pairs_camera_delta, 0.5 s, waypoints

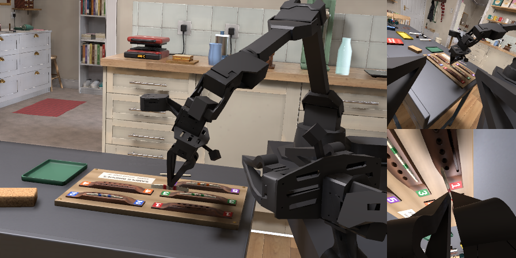R -42 95 924, -42 87 27, -15 23 -96, 2. L 94 38 605, -50 -19 84, 86 -11 49, 66. Camera 382, 6 -97 -24

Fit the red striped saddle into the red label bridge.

R: position x=+41 y=+17 z=-20 rotation rx=+0.1 ry=-0.5 rz=+0.0 grip=-2 | L: position x=+0 y=+0 z=+0 rotation rx=+0.1 ry=+0.1 rz=+0.0
